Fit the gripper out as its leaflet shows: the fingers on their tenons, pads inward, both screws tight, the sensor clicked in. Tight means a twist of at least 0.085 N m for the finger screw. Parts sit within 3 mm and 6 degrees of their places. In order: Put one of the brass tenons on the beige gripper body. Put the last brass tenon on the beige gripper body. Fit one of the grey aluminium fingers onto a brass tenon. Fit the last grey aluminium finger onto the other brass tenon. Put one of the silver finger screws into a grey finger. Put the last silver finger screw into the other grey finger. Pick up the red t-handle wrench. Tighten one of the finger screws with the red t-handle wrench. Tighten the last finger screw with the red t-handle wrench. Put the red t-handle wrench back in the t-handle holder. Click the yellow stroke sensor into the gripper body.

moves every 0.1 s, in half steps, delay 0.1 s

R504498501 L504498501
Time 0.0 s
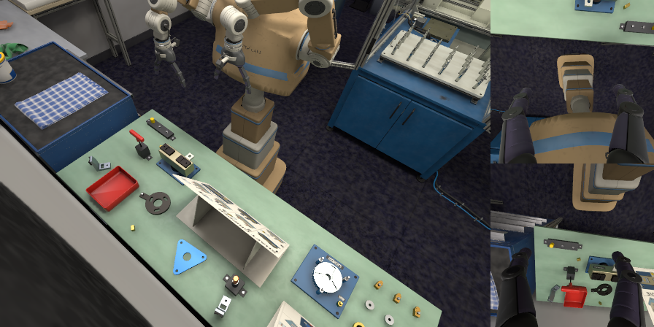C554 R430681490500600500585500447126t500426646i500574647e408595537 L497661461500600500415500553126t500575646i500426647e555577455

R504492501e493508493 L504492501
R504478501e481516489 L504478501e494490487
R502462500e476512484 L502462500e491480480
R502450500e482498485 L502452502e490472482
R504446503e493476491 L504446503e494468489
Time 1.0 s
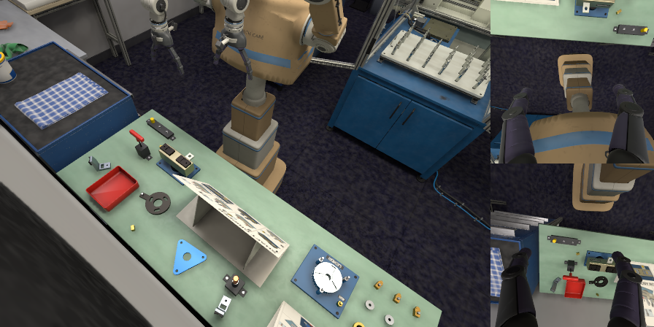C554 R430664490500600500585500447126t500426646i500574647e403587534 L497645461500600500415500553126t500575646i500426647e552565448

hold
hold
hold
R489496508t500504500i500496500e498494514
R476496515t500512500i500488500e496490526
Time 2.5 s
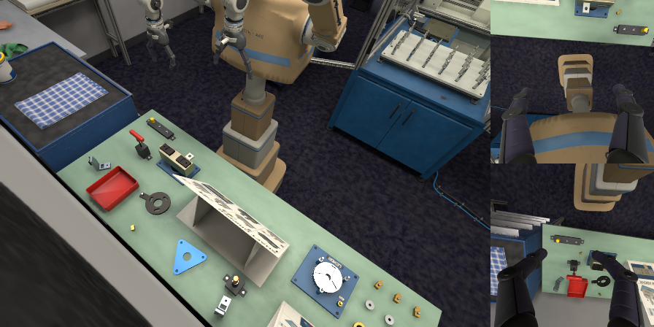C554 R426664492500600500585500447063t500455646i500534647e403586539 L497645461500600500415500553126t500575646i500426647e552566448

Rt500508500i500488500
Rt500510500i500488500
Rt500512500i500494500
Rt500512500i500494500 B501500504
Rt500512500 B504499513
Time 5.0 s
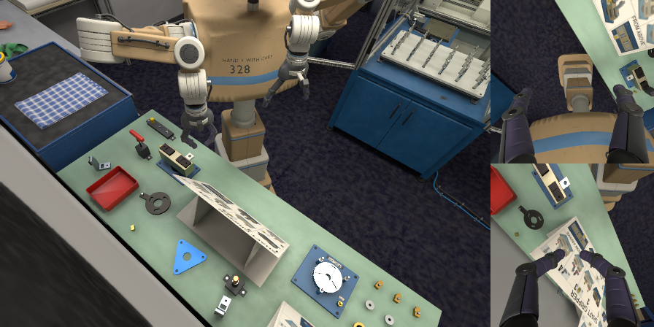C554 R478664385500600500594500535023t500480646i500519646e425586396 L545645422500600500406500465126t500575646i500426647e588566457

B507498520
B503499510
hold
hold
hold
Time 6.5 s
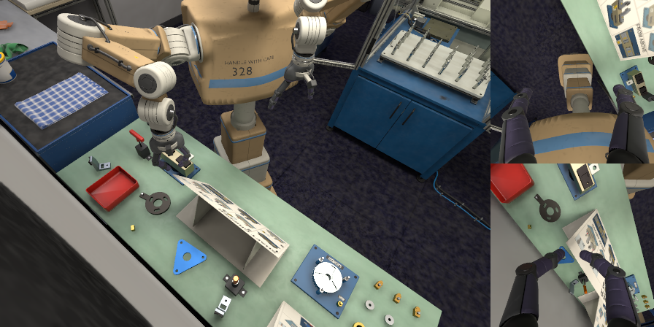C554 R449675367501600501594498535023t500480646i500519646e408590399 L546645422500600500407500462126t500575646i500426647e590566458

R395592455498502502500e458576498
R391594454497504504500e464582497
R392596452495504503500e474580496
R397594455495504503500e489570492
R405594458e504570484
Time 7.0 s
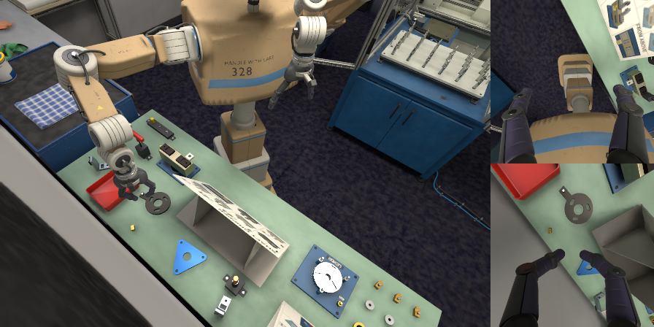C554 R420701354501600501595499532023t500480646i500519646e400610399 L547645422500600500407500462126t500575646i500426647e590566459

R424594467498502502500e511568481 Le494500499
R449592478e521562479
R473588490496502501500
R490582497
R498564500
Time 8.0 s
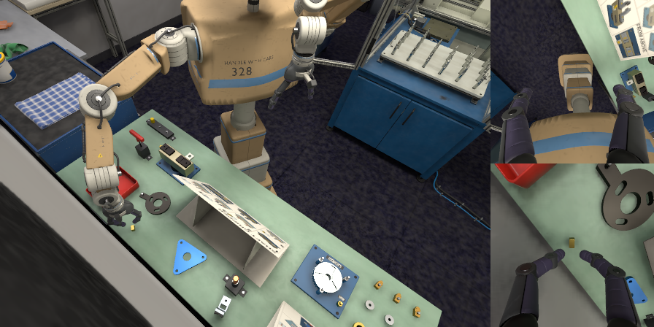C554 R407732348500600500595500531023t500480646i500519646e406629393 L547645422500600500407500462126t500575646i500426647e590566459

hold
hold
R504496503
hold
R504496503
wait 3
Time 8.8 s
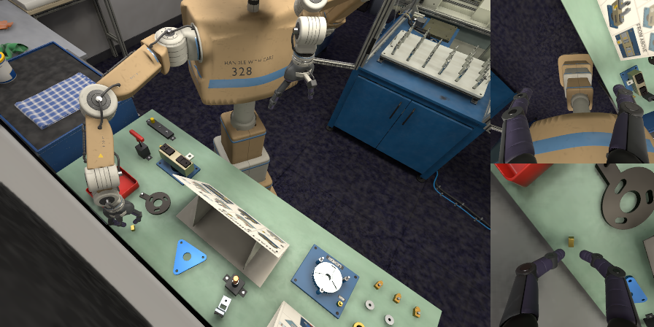C554 R407732347500600500595500531023t500480646i500519646e406629393 L547645422500600500407500462126t500575646i500426647e590566459

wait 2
R499506504
R499518506
R499534506
R497544504
R499538506
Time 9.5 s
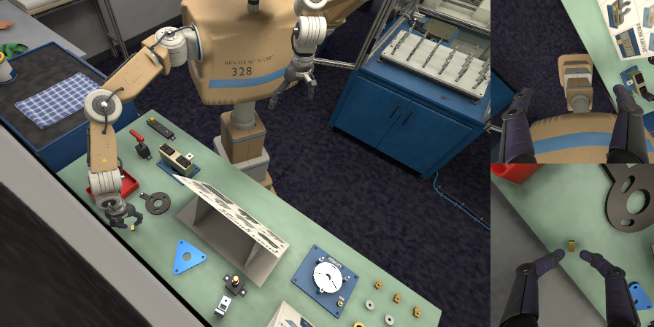C554 R407741348500600500595500531023t500480646i500519646e410634392 L547645422500600500407500462126t500575646i500426647e590566459

R501524506
R501508504
hold
hold
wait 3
R502500502
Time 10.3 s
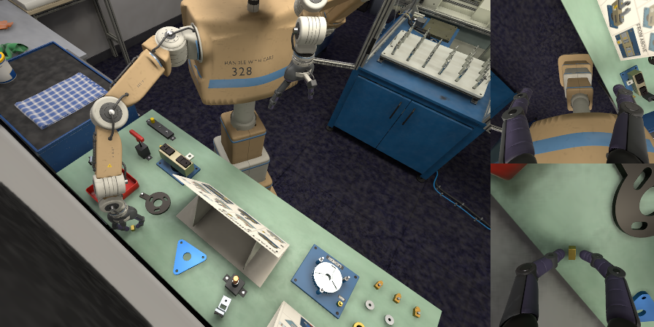C554 R407744348500600500595500531023t500480646i500519646e411637392 L547645422500600500407500462126t500575646i500426647e590566459

R502504502500498500500t500506500i500495500
R502502502
Rt500506500i500495500
Rt500506500i500495500
Rt500506500i500495500
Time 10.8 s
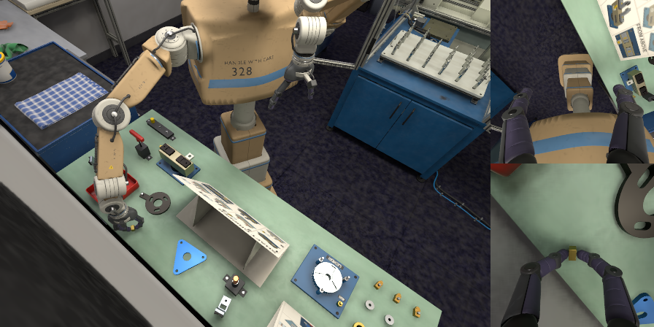C554 R407744347500600500595500531010t500488647i500514647e412638391 L547645422500600500407500462126t500575646i500426647e590566459

Rt500501500i500499500
R501498504t500504497i500493497
Rt500508495i500487494
Rt500511495i500483493
Ri500484493
hold
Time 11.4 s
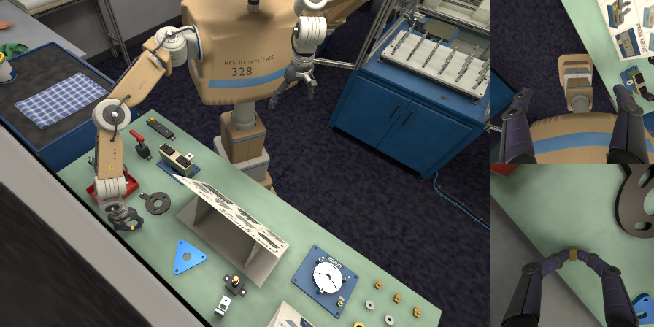C554 R407745347500600500595500532007t500489646i500512646e412638391 L547645422500600500407500462126t500575646i500426647e590566459

hold
R501484504
R503470505500498500500
R515450506500490500500
R531432507500478500500
R559420511500458500500
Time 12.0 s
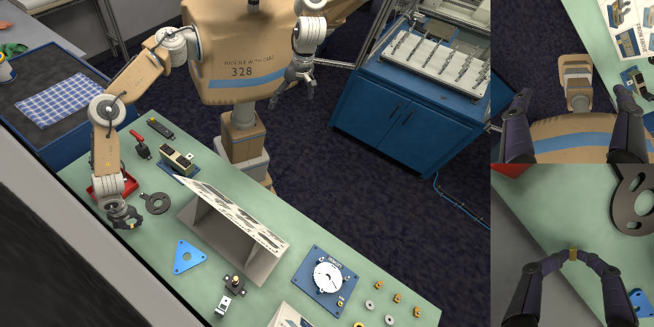C554 R410735348500600500592500539007t500489646i500512646e408631392 L547645422500600500407500462126t500575646i500426647e590566459

R585414514502436500500
R599420514502418500500
R601436515502410500500
R599456514502414500500
R591476513502428500500
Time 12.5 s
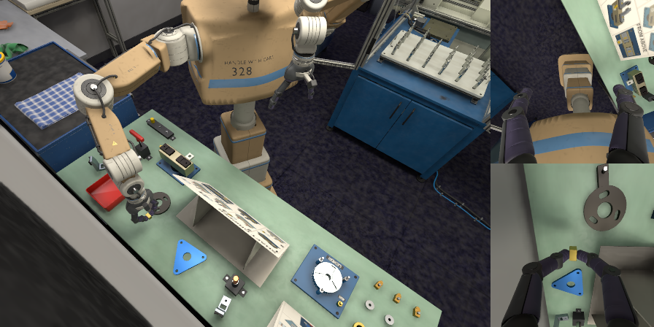C554 R435718351500600500543500590007t500489646i500512646e410619390 L547645422500600500407500462126t500575646i500426647e590566459

R567488510500450500500
R541494508500470500500
R519496507
R505496505
R501496504500500498500
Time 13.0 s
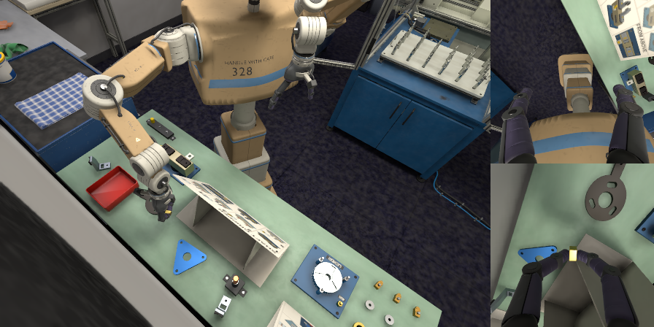C554 R445717352499600500518500598007t500489646i500512646e415618387 L547645422500600500407500462126t500575646i500426647e590566459

hold
hold
hold
B494499500
B482497500
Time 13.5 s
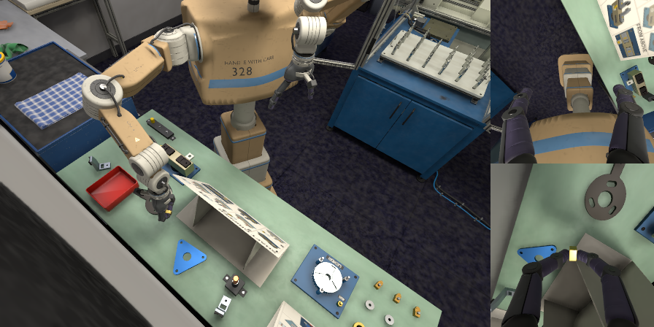C554 R444717353500600500518500598007t500489646i500512646e414618388 L546645423500600501407500462126t500575646i500426647e589566459

B470496500
B459494500
B449493499
B442492499
B439491499
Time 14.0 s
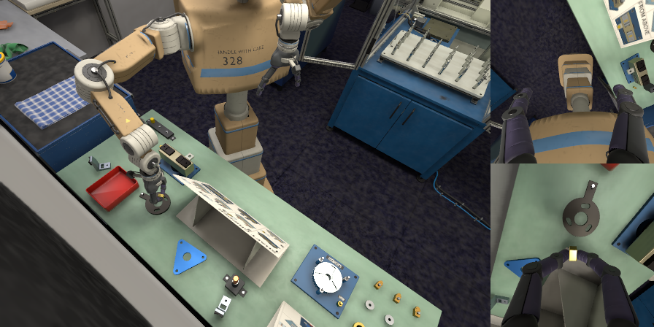C554 R430716377500600500518500598007t500489646i500512646e401618409 L532644447500600500407500463126t500575646i500426647e577565480

B437491499
B438491499
B443492500
B450493500
B459494499
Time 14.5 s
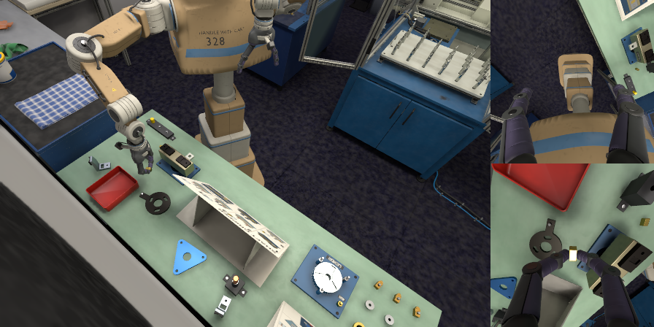C554 R415716403500600500518500598007t500489646i500512646e386618436 L517644473500600500407500463126t500575646i500426647e561566507

R504498499 B470496499
B481497500
hold
hold
hold
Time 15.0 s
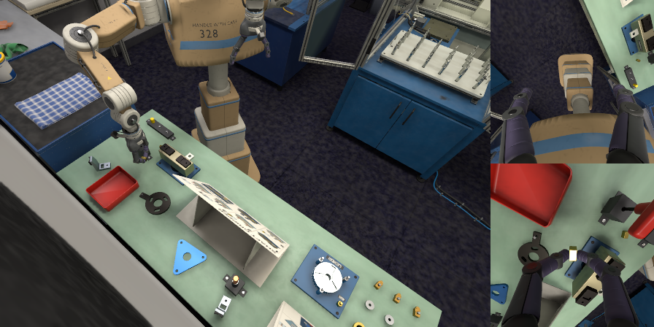C554 R411717409500600500518500598007t500489646i500512646e382618444 L513645478500600500407500463126t500575646i500426647e557566514

hold
hold
hold
hold
hold
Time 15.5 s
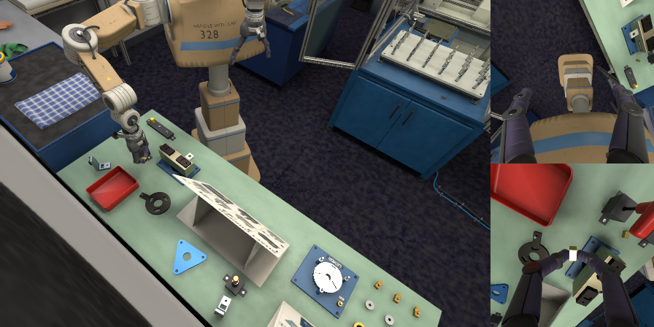C554 R411716409500600500518500598007t500489646i500512646e381618444 L513644479500600500407500463126t500575646i500426647e557566515

R518482505500488500500
R537470507500472500500 L501498504
R565474511500450500500
R591488515500428500500
R607496515500412502500
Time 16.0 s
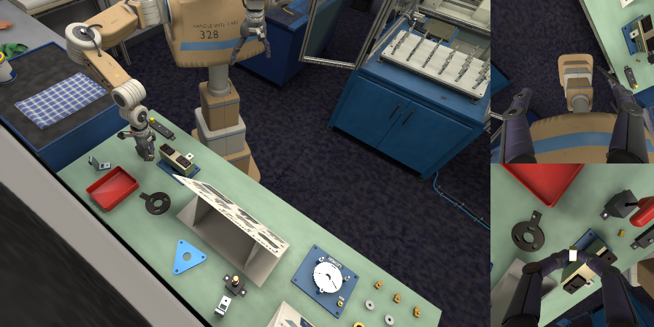C554 R425713410500600500482500598007t500489646i500512646e389616441 L513645478500600500407500463126t500575646i500426647e557566515

R611498516500404500500
R601498515500414500500
R583500514500434500500
R553518512500460500500e554506492
R525534508500480498500e533514495
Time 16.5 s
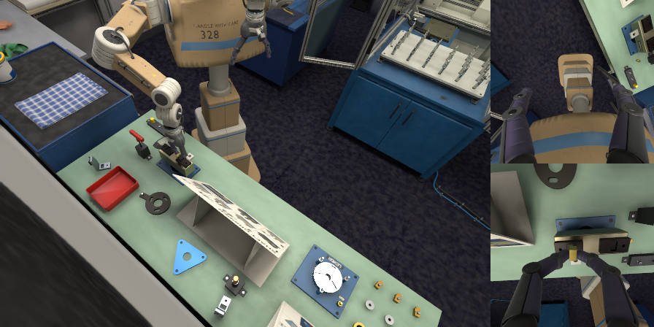C554 R448715413499600500424499565007t500489646i500512646e409615436 L514645478500600500407500463126t500575646i500426647e556565514

R508524503e514516498
hold
hold
R502496502498500500500
hold
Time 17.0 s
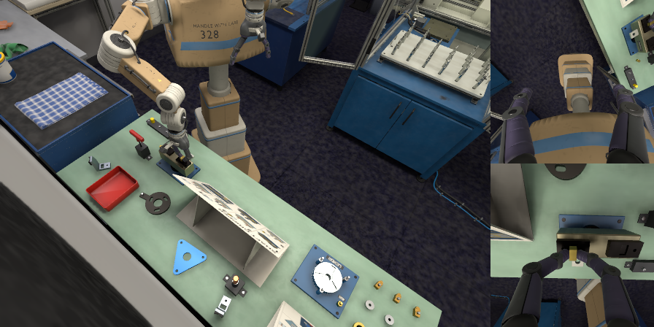C554 R449718413500600500422500563007t500489646i500512646e411617436 L513645478500600500407500463126t500575646i500426647e557565514

hold
hold
R499496504
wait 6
R499496504
hold
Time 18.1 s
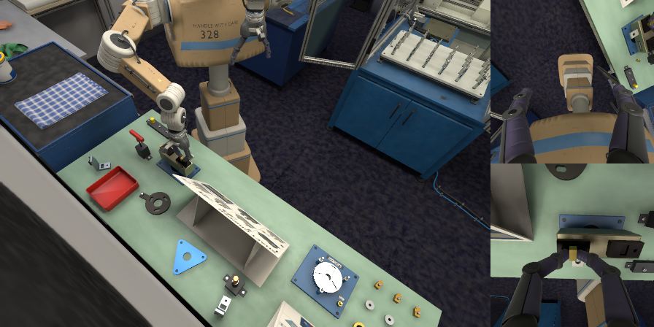C554 R449718413500600500422500563007t500489646i500512646e410617436 L513645478500600500407500463126t500575646i500426647e557565514

hold
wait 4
R497500504
R497504504
R497506504
R499508504
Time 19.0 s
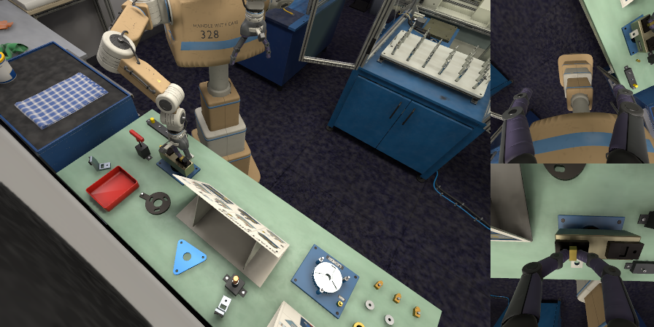C554 R448720413500600500422500563007t500489646i500512646e410618436 L513645478500600500407500463126t500575646i500426647e557565514

hold
R501500504
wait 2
Rt500505498i500492496
Rt500501500i500499500
Rt500498500i500502500
R502498502500500502500t500495500i500504500
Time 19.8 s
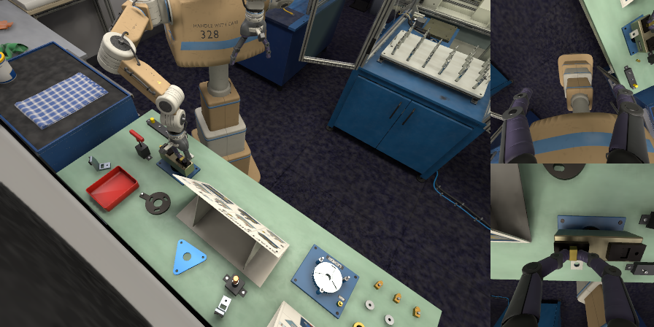C554 R448720413500600500422500563009t500488646i500514646e410618436 L513645478500600500407500463126t500575646i500426647e557565514

Rt500495500i500504500
hold
Rt500497500
Ri500502500
Ri500502500
Ri500502500
Rt500499501
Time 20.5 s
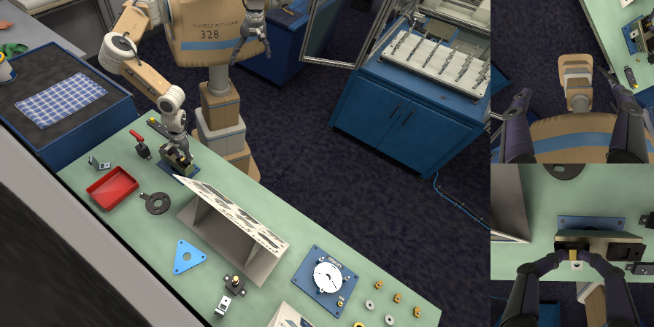C554 R448721413499600500422500563019t500483645i500519646e411618436 L513645478500600500407500463126t500575646i500426647e556565514

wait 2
R499476506500502500500t500495501
R497458510500504500500
R483462522500514500500t500498500
R466478540500526500500
R447490559500544500500
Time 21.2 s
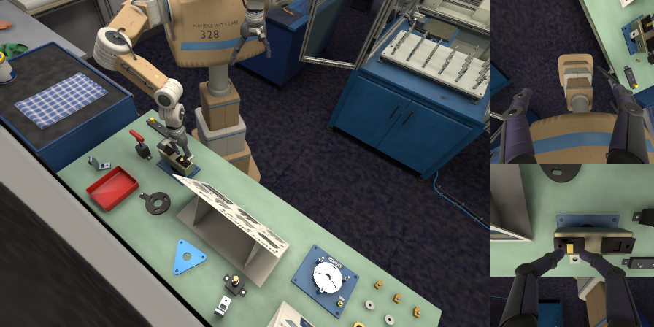C554 R444714418500600499429500571023t500479646i500519646e403614437 L514645478500600500407500463126t500575646i500426647e557565514

R435496573500560500500
R428500580502572500500
R425506582502582500500e419514531
R426524580502576500500e424520533
R433544575502562500500
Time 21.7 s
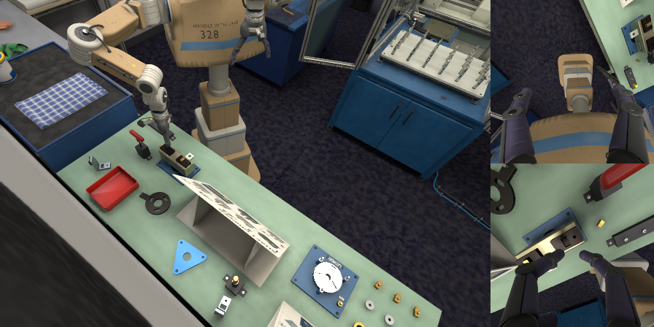C554 R427715436500600499481501598023t500480646i500519646e381618445 L513645478500600500407500463126t500575646i500426647e557566515

R449562559502546500500e452548527
R464568541500530500500e475552521
R480552523500516500500e488540512
R494530511500504500500e499524504
R499512504e504508499
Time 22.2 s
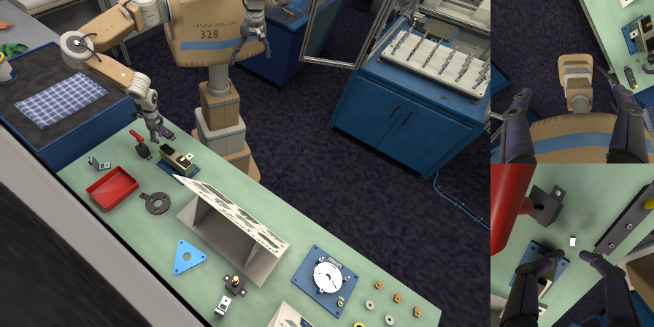C554 R416731447500600500513500599023t500480646i500519646e374628449 L513645478500600500407500463126t500575646i500426647e557566514

R502502502
hold
hold
hold
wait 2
R499506504500496500500
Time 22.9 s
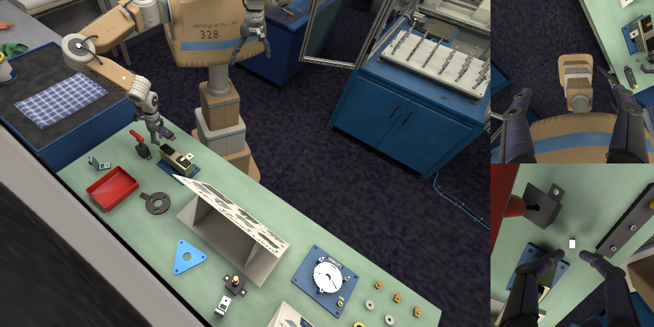C554 R416732447500600500512500599023t500480646i500519646e374628449 L513645478500600500407500463126t500575646i500426647e557566514

R499520504500494500500
R502536502498494500500
R502546502498494500500
R499540504
R499526504t500506500i500496501
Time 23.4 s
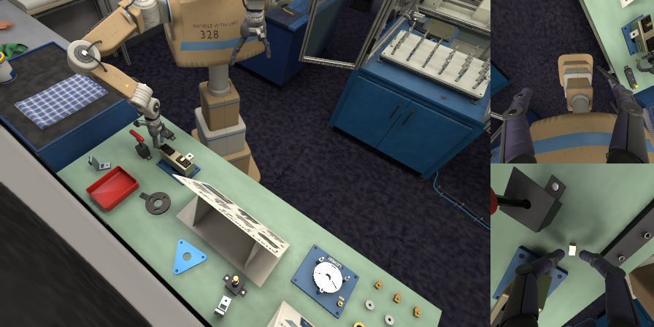C554 R416743447500600500507500600023t500480646i500519646e376634448 L513645478500600500407500463126t500575646i500426647e557566514

R502510502
Rt500506500i500496500
Rt500506500i500494500
Rt500505500i500494500
Ri500498500
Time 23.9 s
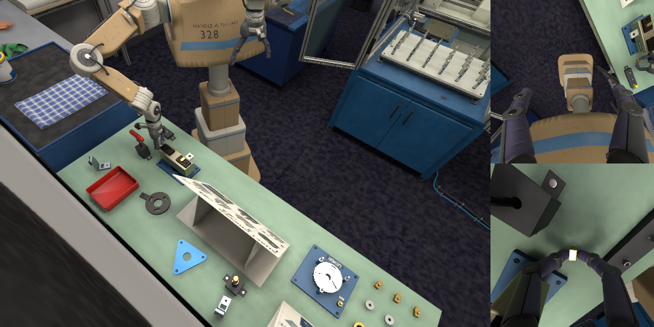C554 R416744447500600500507500600009t500488647i500514647e377635448 L513645478500600500407500463126t500575646i500426647e557566515

Rt500504498i500494497
Rt500508496i500488494
Rt500511494i500483492
hold
Rt500511495
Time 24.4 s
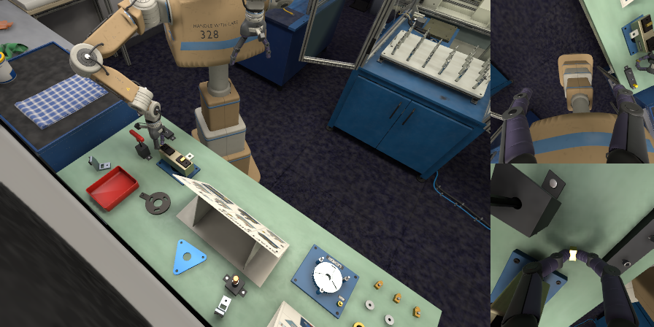C554 R416744447500600500507500600007t500489646i500513646e377635448 L513645478500600500407500463126t500575646i500426647e557566514

hold
hold
R499486504
R499470504
R504446503500498502500
R508426501500494502500
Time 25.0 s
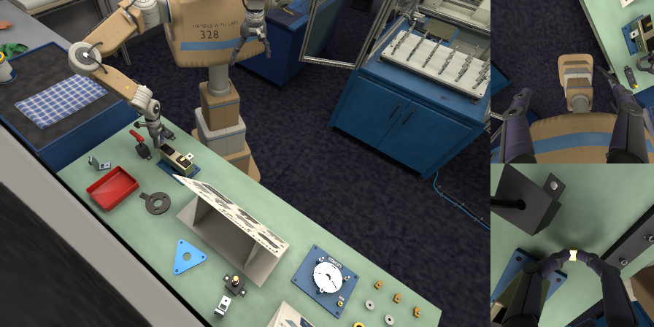C554 R416740447500600500507500600007t500489646i500513646e375632449 L513645478500600500407500463126t500575646i500426647e557566514

R527414494500474500500
R546412487502450500500e532450476
R562416461502424502500e554448465
R566426437500408502500e561448466
R545450428500410500500
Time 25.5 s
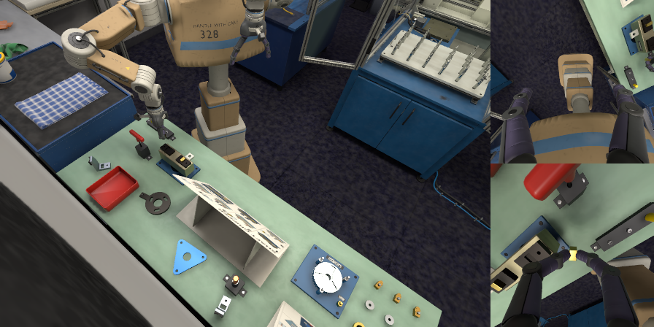C554 R428716438500600500454500589007t500489646i500513646e383619443 L514645478500600500407500463126t500575646i500426647e557566514

R518476432500422500500
R503508454500448500500
R499528480500476500500
R499522496498490500500
hold
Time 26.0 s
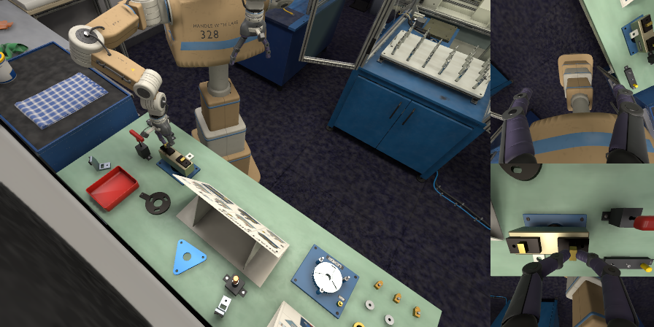C554 R430718427500600501422500563007t500489646i500513646e388619441 L513645478500600500407500463126t500575646i500426647e557565514

R501498504
hold
hold
hold
hold
hold
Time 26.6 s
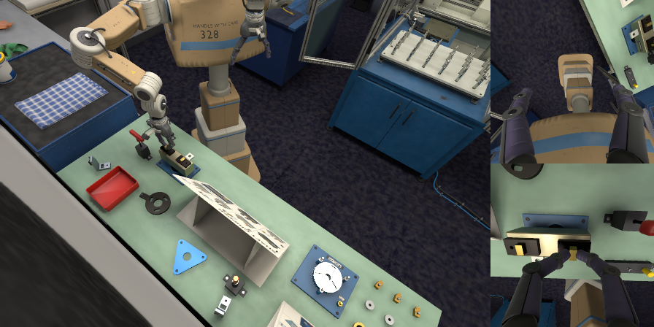C554 R430718427500600500422500562007t500489646i500513646e387619441 L513645478500600500407500463126t500575646i500426647e557566514

R502500502
R502504502
R500508502
R500508502
R502504502
hold
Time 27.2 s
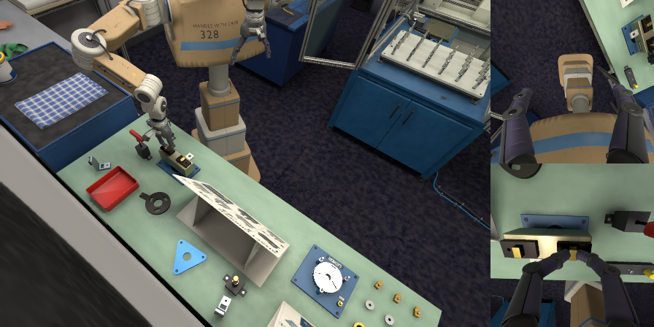C554 R430720427500600500422500562007t500489646i500513646e388620441 L513645478500600500407500463126t500575646i500426647e557566514

hold
Rt500508497i500487495
Rt500503499i500496498
Rt500499500i500501500
Rt500497500i500503500
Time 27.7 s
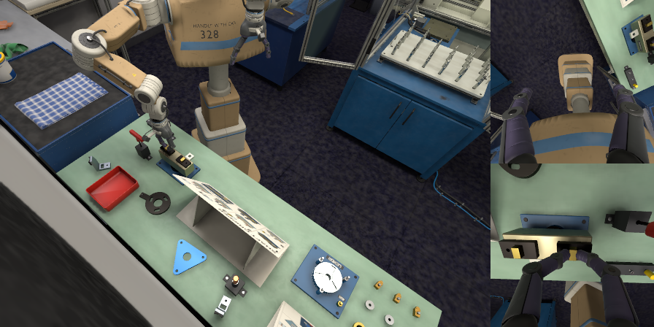C554 R430720427500600500422500562008t500489646i500514646e388620441 L513645478500600500407500463126t500575646i500426647e557566514

Rt500495500i500504500
R499498504
Ri500503500
Ri500503500
hold
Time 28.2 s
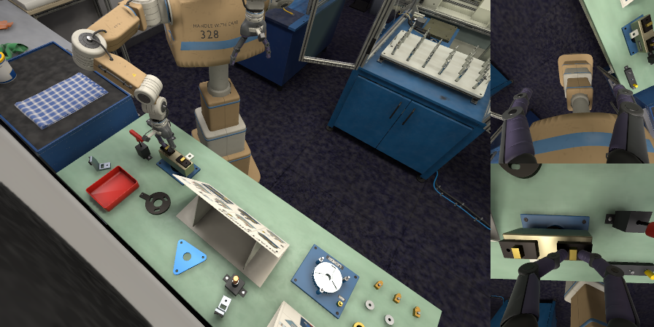C554 R430720427500600500422500562017t500484646i500517646e388620441 L513645478500600500407500463126t500575646i500426647e557566514

hold
hold
R502484502t500492500i500507501
R500468502500506500500t500483499i500516500
R494444501500524500500t500486500i500511500
R484428502500548500500t500493500i500505500
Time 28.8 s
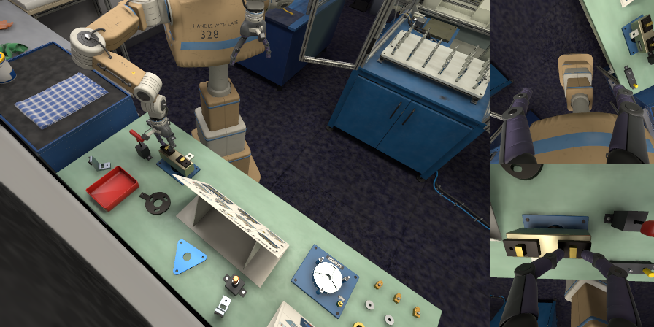C554 R430716427500600500425500566040t500472645i500528647e385617442 L513645478500600500407500463126t500575646i500426647e557566514

R468430499500576500500t500499501
R450444497502598500500e456478526
R432468492502606500500t500501500e455488530
R421486489502608500500
R413494489500608502500
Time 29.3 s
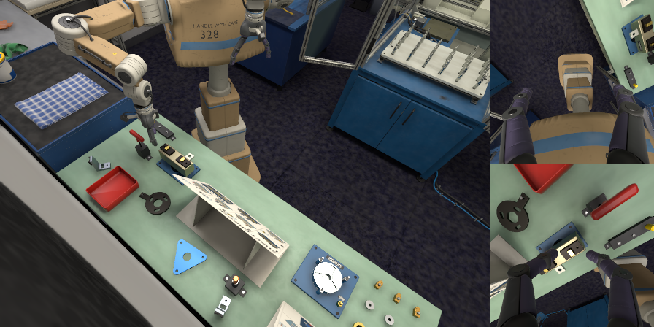C554 R417703425501600500496500600045t500469646i500530647e372613451 L513645478500600500407500463126t500575646i500426647e556566515

R411496489500606502500
R411496489500606500500
R410496491500606500500
R411496489500606502500
R409498489500608502500
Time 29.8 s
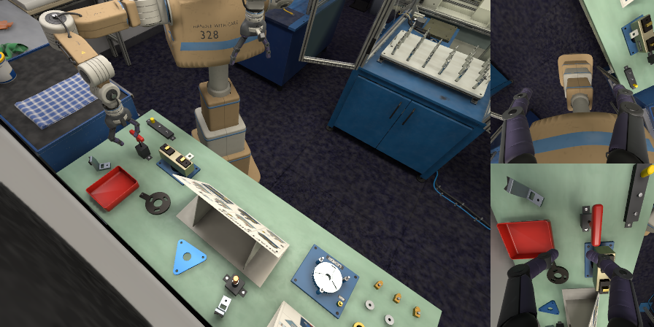C554 R389702421501600500588500548044t500470646i500530647e359617462 L513645478500600500407500463126t500575646i500426647e557566515

R409498489500606502500
R411498489500606502500
R411500489500606502500e490500513
R412506491500608502500e499500504
R424526491500606502500e503506492
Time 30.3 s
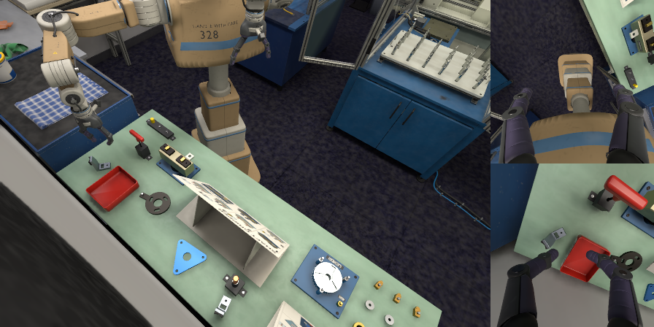C554 R364703417500600500587500451044t500470646i500530647e355619467 L513645478500600500407500463126t500575646i500426647e557566515

R436552493500604502500e512512486
R454568495498592502500
R470572498498574502500
R486558500498544502500
R500534502498516500500
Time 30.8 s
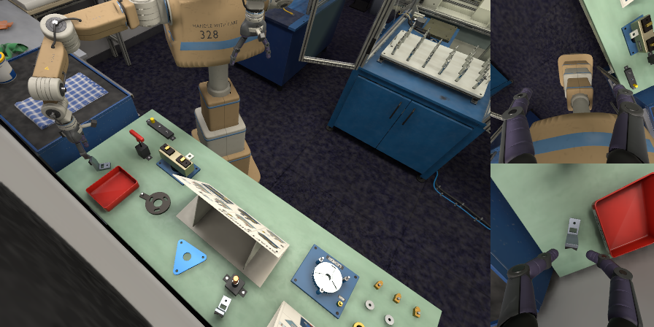C554 R352721415500600501530501405044t500470646i500530647e359624463 L513645478500600500407500463126t500575646i500426647e557566515

R503514505
hold
hold
hold
hold
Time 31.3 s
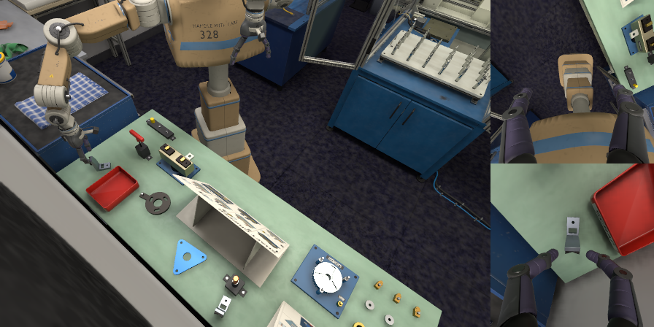C554 R353723416500600500529500404044t500470646i500530647e359625463 L513645478500600500407500463126t500575646i500426647e557566515

hold
R504496503
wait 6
R503502505
R503512505
R503528505500500502500
